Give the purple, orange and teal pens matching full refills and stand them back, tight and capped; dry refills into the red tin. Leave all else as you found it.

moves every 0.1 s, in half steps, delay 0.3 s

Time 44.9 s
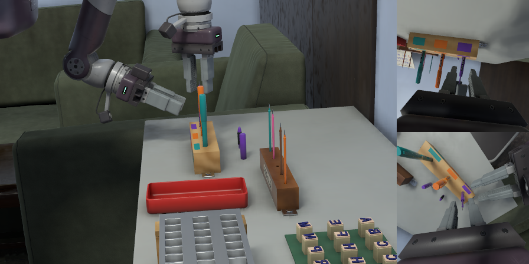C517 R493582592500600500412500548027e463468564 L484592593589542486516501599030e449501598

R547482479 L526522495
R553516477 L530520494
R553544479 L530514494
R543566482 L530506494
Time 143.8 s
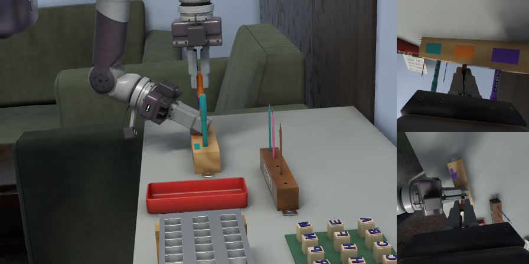C517 R494579575500600500600500495011e464461554 L498597574587542473529500596009e449504588

R498510500500534498500
R498504500500544500500
R498502500500552500500
R498502500500554500500
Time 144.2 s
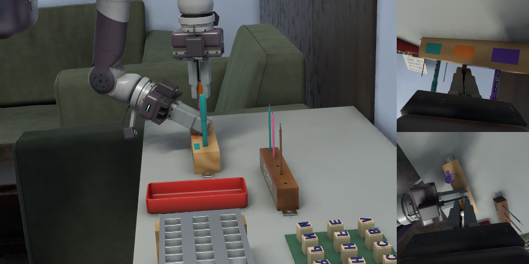C517 R494583575500600500598500480011e465464555 L498597574587542473529500596009e449504588

R498502500500550500500
R498502500500540498500
R498500500500528498500
R498498500500516500500
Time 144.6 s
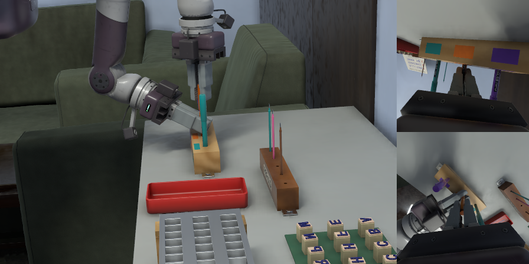C517 R494584575500600500580500441011e466466555 L498597574587542473529500596009e449504588

hold
hold
R498502500
R498506500
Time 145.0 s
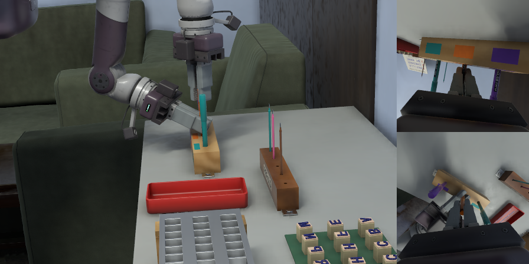C517 R494584575500600500571500430011e466466555 L498597574587542473529500596009e449504588

R496512498
R496520498
R496524498
R496524498
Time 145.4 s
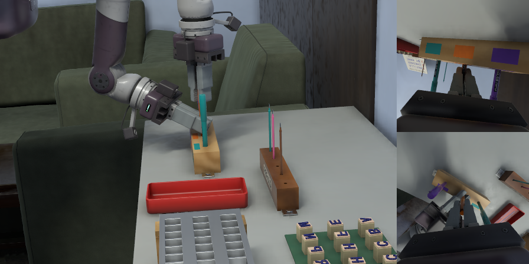C517 R494585575500600500571500430011e466466556 L498597574587542473529500596009e449505588

hold
R496520498
R496514498
R498506500
R498500500
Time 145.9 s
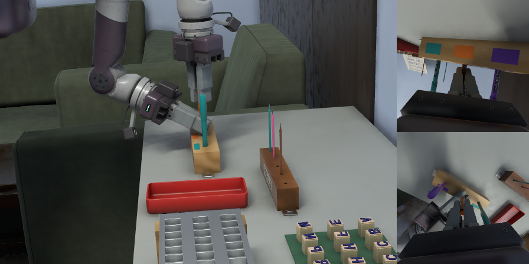C517 R494585575500600500571500430011e466467556 L498597574587542473529500596009e450505588

R498496500
hold
hold
hold
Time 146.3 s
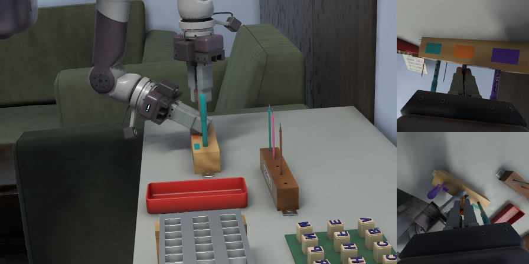C517 R494585575500600500571500430011e466466555 L498597574587542473529500596009e449504588

R498496500
hold
R498494500
hold
hold
R498498500
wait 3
R498498500
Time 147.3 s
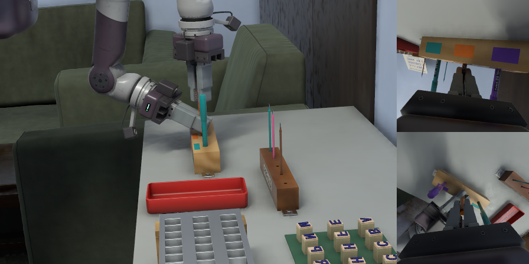C517 R494585575500600500572500430011e466466555 L498597574587542473529500596009e449504588

hold
hold
hold
R498498500500500500519
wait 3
L498498500500500500521
R498492500500496500500
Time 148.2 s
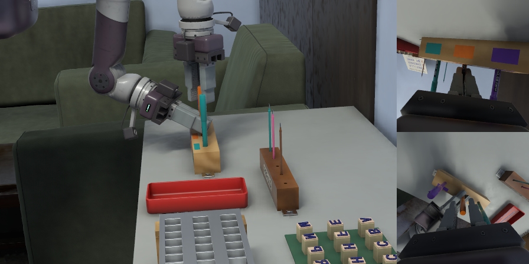C517 R494585575500600500572500430030e466466555 L498597574587542473529500596009e449504588

R498480500500492500500
R498466500500484500500 L494498502
R496454500500474500500 L484498505
R496454496500468500500 L467496508
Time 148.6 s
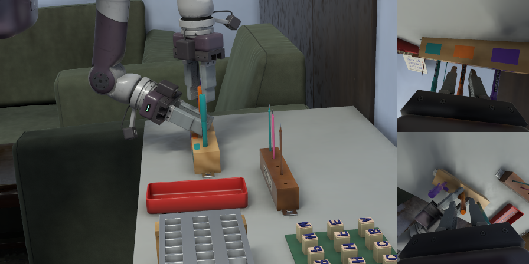C517 R494583575500600500574500432030e465464555 L498597574587542473529500596030e449504588

R498460492500464500500 L453494513
R499474488500464500500 L454494503500504500500
R499488482500464500500 L463496484500508498500
R501498480500466500500 L478496463500510498500
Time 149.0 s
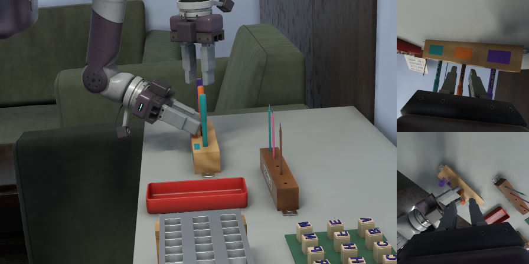C517 R494573574500600500587500451030e463457553 L491597576586543473529500596030e448504588

R499502478500464502500 L495494442500514500500
R499502476500464500500 L505496442500514500500
R499502476500464500500 L504496458500510500500
R499502480500464500500 L501498478500506500500
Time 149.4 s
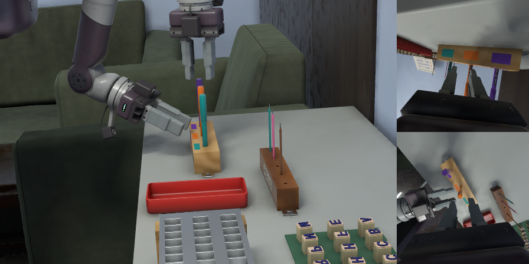C517 R494572570500600500597500477030e463455550 L486596568584542467537500593030e446504583

R499502480498464500500
R499502478498464500500 L498498500
R499502478500464500500
R499502480500466500500
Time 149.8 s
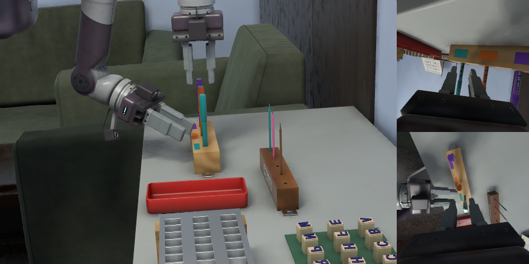C517 R494573565500600500600500505030e464455548 L487596562583542463541500591030e445504580

R499502480500468500500
R499500484500474500500
R499500490500482500500
R496500494500490500500
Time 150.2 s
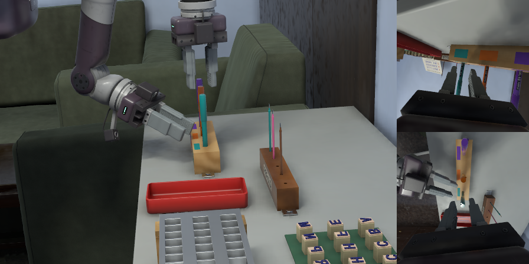C517 R495574560500600500595500532030e465455545 L487596562583542463541500591030e445503580

R496498498
hold
hold
hold
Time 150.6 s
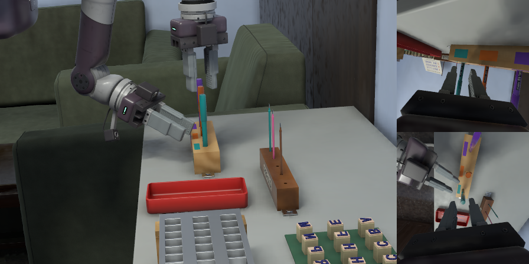C517 R495574559499600500592500540030e466455544 L487596562583542463541500591030e445503580

hold
hold
R498500502
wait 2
R498500500
R498504500 L504500496
R498508500 L512502495
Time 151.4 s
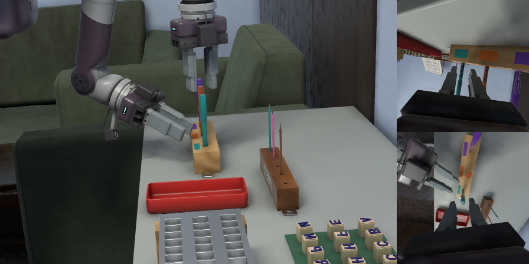C517 R495574559499600500592500540030e466455544 L487596562583542463541500591030e445503580

R498518500500500498500 L523504489
R500528500 L531506486
R500532500 L533504484
R498532500 L531500484
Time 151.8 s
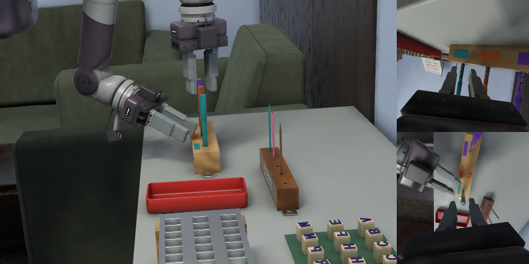C517 R495577559500600500592500540030e467457545 L491596561583542463541500591030e446504580

R496524500 L523498487
R498514500 L510498495
R498506500 L504496498
hold
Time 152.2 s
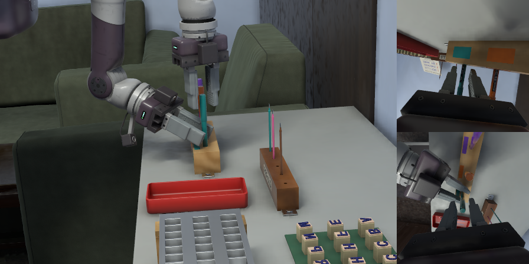C517 R495584559500600500592500540030e469463546 L498597558583542463541500591030e447505580

hold
R498498500500500500470 L498500500500500500470
hold
hold
